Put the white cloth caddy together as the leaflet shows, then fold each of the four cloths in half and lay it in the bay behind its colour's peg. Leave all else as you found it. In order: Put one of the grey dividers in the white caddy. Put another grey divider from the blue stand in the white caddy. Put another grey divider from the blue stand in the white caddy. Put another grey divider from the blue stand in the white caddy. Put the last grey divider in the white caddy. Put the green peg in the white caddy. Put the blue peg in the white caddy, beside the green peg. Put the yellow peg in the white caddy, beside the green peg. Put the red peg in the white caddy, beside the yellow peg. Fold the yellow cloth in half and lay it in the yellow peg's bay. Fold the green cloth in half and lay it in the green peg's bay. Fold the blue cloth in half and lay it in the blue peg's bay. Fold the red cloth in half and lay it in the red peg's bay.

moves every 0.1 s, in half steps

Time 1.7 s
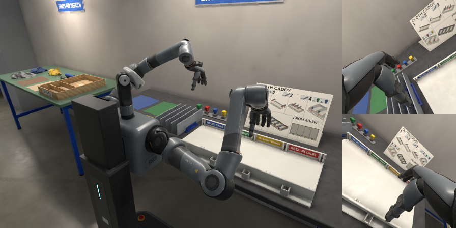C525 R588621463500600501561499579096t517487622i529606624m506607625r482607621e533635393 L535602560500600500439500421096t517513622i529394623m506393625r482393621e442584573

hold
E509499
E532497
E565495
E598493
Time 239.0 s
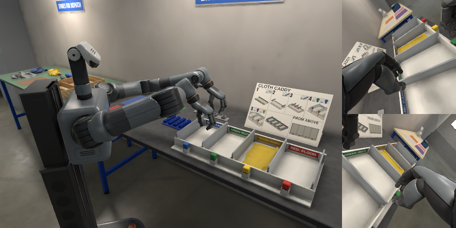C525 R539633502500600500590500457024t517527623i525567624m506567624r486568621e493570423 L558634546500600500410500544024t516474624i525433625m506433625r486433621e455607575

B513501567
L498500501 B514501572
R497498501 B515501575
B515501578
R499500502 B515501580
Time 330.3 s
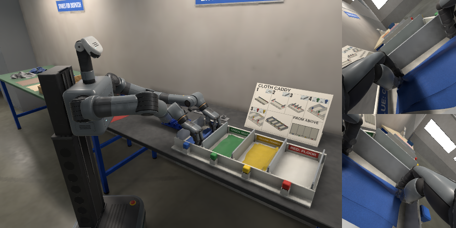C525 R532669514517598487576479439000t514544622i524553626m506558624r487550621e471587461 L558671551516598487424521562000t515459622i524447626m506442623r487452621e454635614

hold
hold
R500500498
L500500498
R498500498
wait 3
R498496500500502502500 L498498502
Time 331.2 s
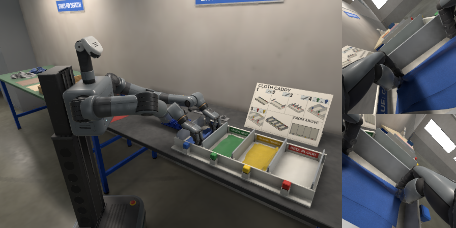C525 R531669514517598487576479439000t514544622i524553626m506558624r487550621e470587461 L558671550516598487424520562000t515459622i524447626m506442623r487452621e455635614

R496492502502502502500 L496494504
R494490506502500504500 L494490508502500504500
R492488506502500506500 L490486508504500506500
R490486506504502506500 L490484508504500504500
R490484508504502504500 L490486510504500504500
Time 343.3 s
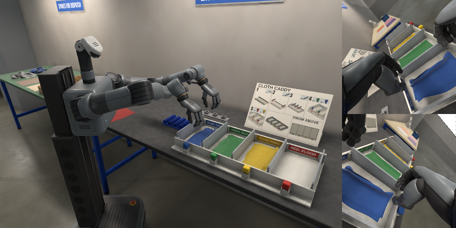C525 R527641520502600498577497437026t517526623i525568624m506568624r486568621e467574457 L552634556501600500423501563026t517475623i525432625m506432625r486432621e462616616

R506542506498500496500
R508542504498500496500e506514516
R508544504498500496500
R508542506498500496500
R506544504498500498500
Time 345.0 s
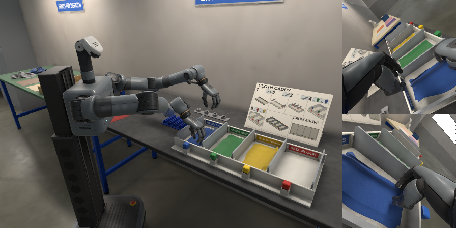C525 R532666521507600495577491437026t517526623i525568624m506568624r486568621e471587463 L552634556501600500423501563026t517475623i525432625m506432625r486432621e462616616

R504508496
R506508496
R506510496e500498504
R506510496
R504508496
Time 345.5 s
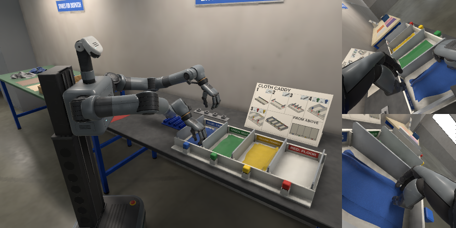C525 R534669519507600495577491437026t517526623i525568624m506568624r486568621e471588464 L552634556501600500423501563026t517475623i525432625m506432625r486432621e462616616

R504508496
R504508494
R504510496
R506510496
R504510498
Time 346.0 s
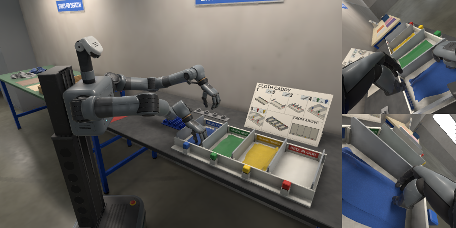C525 R535671518507600494577491437026t517526623i525568624m506568624r486568621e471590464 L552634556501600500423501563026t517475623i525432625m506432625r486432621e462616616

R502508498
R502508498
R502508498
R500500500
hold
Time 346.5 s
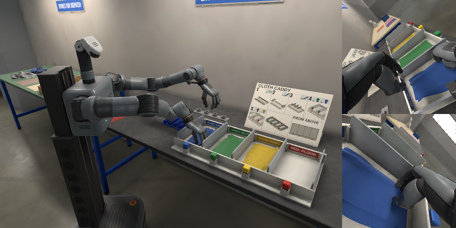C525 R535672518507600495577492437026t517526623i525568624m506568624r486568621e471590464 L552634556501600500423501563026t517475623i525432625m506432625r486432621e462616616

Rt500499501
hold
hold
hold
R498494498
R498484498
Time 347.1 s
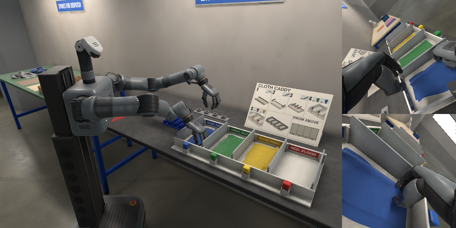C525 R535671518506600494577491437026t517525624i525568624m506568624r486568621e471590464 L552634556501600500423501563026t517475623i525432625m506432625r486432621e462616616

R498472500
R496464502
R494460500
R494460498
R494458500502500502500
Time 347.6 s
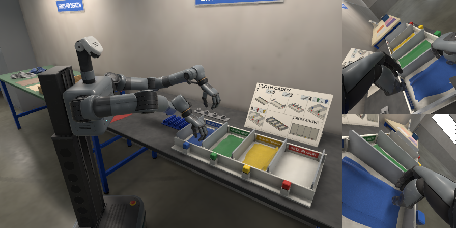C525 R534661518507600495577492437026t517525624i525568624m506568624r486568621e470585461 L552634556501600500423501563026t517475623i525432625m506432625r486432621e462616616

R492458500e494472490
R490460500e494472492
R488460502500500502500e494476492
R488458500502500504500e494478490
R488458498502500504500e492476488
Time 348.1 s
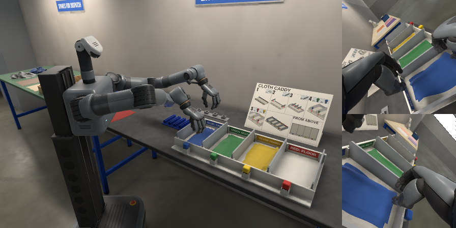C525 R531650518504600497577495437026t517525624i525568624m506568624r486568621e469579458 L552634556501600500423501563026t517475623i525432625m506432625r486432621e462616616

R488460498502500504500
R488460500502500504500
R488458500
R488460500502500504500
R490462500
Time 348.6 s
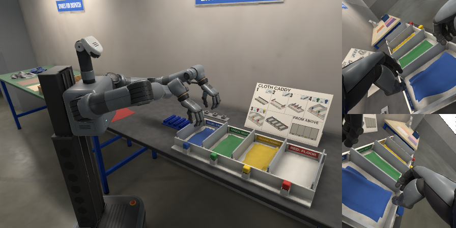C525 R527638519501600499578499437026t517525624i525568624m506568624r486568621e466573455 L552634556501600500423501563026t517475623i525432625m506432625r486432621e462616616

R490466498
R492472500502500502500
R494480500
R496490500
hold
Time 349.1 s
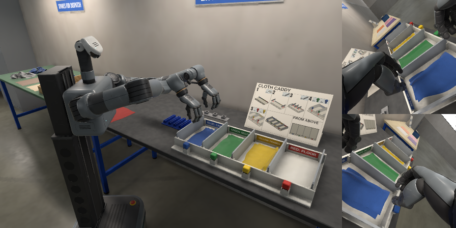C525 R525633519500600500578500437026t517525624i525568624m506568624r486568621e465571454 L552634556501600500423501563026t517475623i525432625m506432625r486432621e462616616

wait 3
B500500502
B498500507
B496500515
B495500524
R498498504 L498498504 B494500532
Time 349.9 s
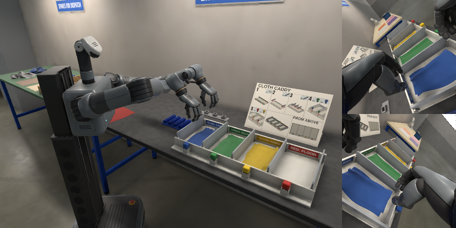C525 R524633524500600500580500440026t517525624i525568624m506568624r486568621e466571457 L549634563501600500420500560026t517475623i525432625m506432625r486432621e457616620

R500498504 B492500539
B490500545
L496498502 B488499551
L496498502 B487499557
R496498501 B486499563
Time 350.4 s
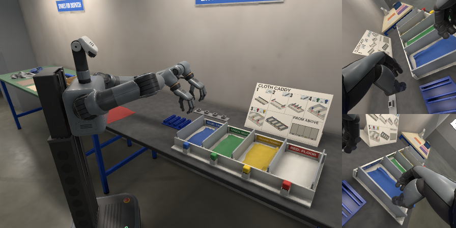C525 R517633551500600500589500455026t517525624i525568624m506568624r486568621e472571474 L534634593501600500411500545026t517475623i525432625m506432625r486432621e433616632

B485499567
R500500502 B484499571
L498498499 B483499575
B483499578
B483498580
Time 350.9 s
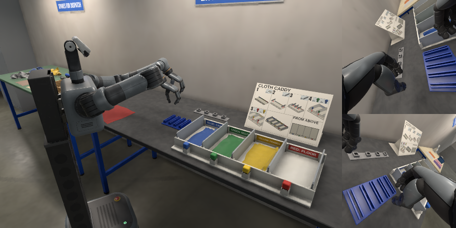C525 R495633587500600500598500481026t517525624i525568624m506568624r486568621e473571501 L500634633501600500402501519026t517475623i525432625m506432625r486432621e393616642

B482498582
L500500500 B481498582
B481498581
B482498580
B482498579
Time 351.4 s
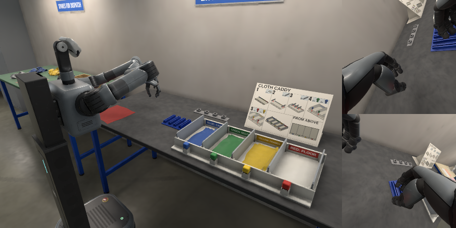C525 R460633619500600500599500513026t517525624i525568624m506568624r486568621e466571531 L451634664501600500401501487026t517475623i525432625m506432625r486432621e346616640

B483498577
B484498573
B485498569
B485499565
B486499560
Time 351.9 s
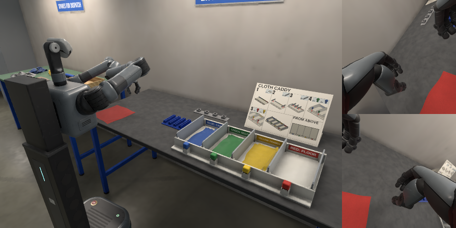C525 R422633638500600500592500540026t517525624i525568624m506568624r486568621e452571554 L400634678500600501408501460026t517475623i525432625m506432625r486432621e306616625

B488499555
R502500499 L502500499 B489499550
B490499543
B492499536
L504498499 B494499529
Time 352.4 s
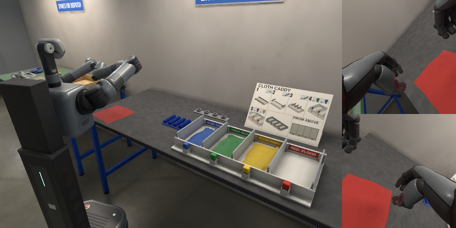C525 R395633643500600500583500556026t517525624i525568624m506568624r486568621e440571567 L367634679500600501417501444026t517475623i525432625m506432625r486432621e283616610

R504500499 B496499522
B497499514
R504500501 L504502501 B499499507
L504500499
R502500499
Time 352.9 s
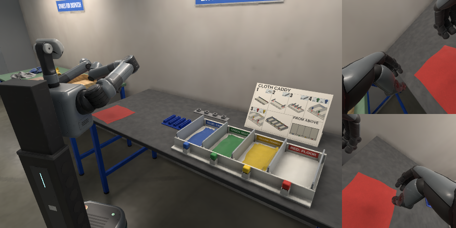C525 R389633644500600500580500560026t517525624i525568624m506568624r486568621e437571569 L359634678500600501420501441026t517475623i525432625m506432625r486432621e279616606

hold
hold
R501504496t500499499i500501500m500502500r500502500 L499504496t500502500i500498500m500498500r500497500 B500500500
R502512493500498500500t500493499i501507500m500507500r499507500 L500512494500498500500t500508500i501492500m500492500r499492500
R506518492500496500500t500488500i501512500m500513500r499511500 L503518489500496500500t500513501i501487500m500487500r499488500
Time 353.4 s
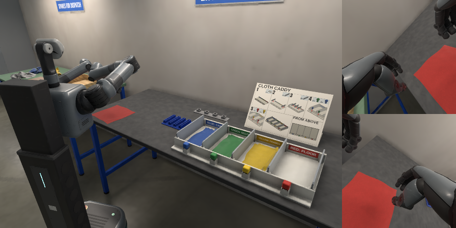C525 R389634643500600500580500560031t517523623i526570624m506571624r485571622e438571569 L359635678500600501420501440032t517477623i526429625m506429625r485429621e278617606

R507522490500496500500t500486500i501514500m500514500r499512500 L503520487500496500500t500513500i501487500m500487500r499488500
R507526488500496500500i501509500m500509500r499509499 L502526485500496500500t500509500m500492500r499492500
R508530485500496500500t500495500 L501530483500496500500
R508530485500496500500 L503532481500496500500
R508530485500494500500r500501500 L503530482500494500500
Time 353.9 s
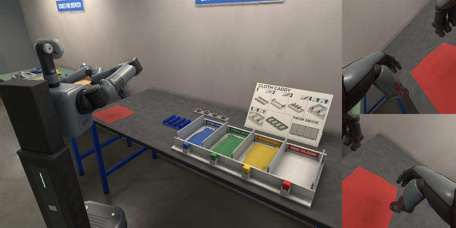C525 R391642640500600501577499563058t517510623i527584624m506584624r484584621e441574568 L360643674500600501422501437058t517490623i527416625m506416625r484416621e275621603

R508532485 L501532483498494501500
R510532485500496500500 L501532481500496500500
R510532485498494501500e514504492 L503532481500496500500
R508532483499494502500 L503532481500494500500
R508530485500496500500 L503530482500494500500
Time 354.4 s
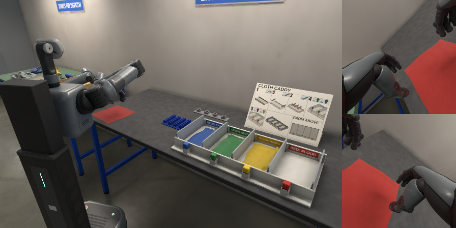C525 R394651636500600500574500567058t517509624i527584624m506584624r484584621e445576566 L360651669500600501426500433058t517491623i527416625m506416625r484416621e272626600

R508532485500496500500 L501532483498494501500
R508532485500494500500 L503532482
R508532485500494500500 L501532483500496500500
R507532488500496500500 L501532483500494500500
R507532488500496500500 L501532483
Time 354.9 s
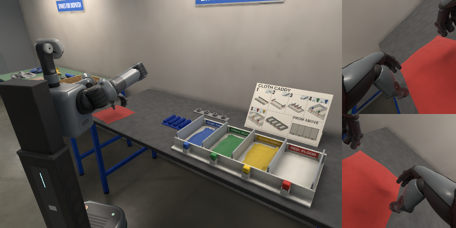C525 R396660632500600500571500571058t517509624i527584624m506584624r484584621e448581565 L361660664500600500429500429058t517491623i527416625m506416625r484416621e271631597

R505532488 L503532487500498500500
R506534490501498502500 L501534489500496500500
R502534493e501512502 L500534492
R503532495500498500500 L501534496
R501530498 L501530498
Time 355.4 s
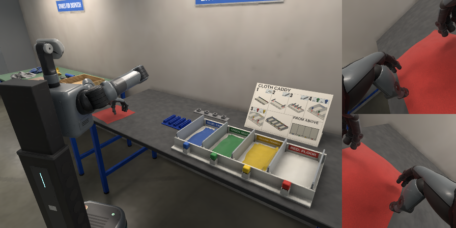C525 R397669630500600500569500572058t517509624i527584624m506584624r484584621e449585565 L361670661500600500431500428058t517491623i527416625m506416625r484416621e270636594

R500526500 L499526498
R500520500 L499522498
R499514498 L500516500
R499508498 L500508500
hold
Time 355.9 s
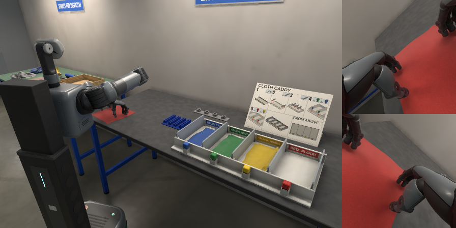C525 R397674630500600500569500573058t517509624i527584624m506584624r484584621e449588566 L361675661500600500431500428058t517491623i527416625m506416625r484416621e270638593

hold
hold
R500504500 L500502500
R500508500 L500508500
R500512500 L500514500
R500514500 L500514500
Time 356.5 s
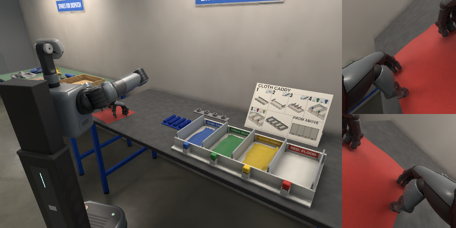C525 R397676630500600500569500572058t517509624i527584624m506584624r484584621e449589566 L361676661500600500431500428058t517491623i527416625m506416625r484416621e271638593

R500514500 L500512500
R500510500 L500510500
L500508500
R499508498 L500510500
Rm500501501
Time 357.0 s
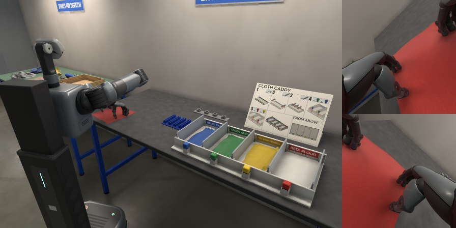C525 R397677630501600501569499572058t517510623i527584624m506584624r484584621e449590567 L361678661500600501431501428058t517491623i527416625m506416624r484416621e271639592

Ri500500501
hold
hold
Lt500499500
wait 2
R500508500498500501500t500506500i500496499m500495500r501494500 Lt500493500i499506500m500505500r500505500
R502508501501500498500t500511500i499491499m500489500r501489500 L501510502500500500500t500487500i499511500m500511500r501511500
R503508503503500497500t500512500i499489500m500488500r501488500 L503510503i499512500m500512500r501512500
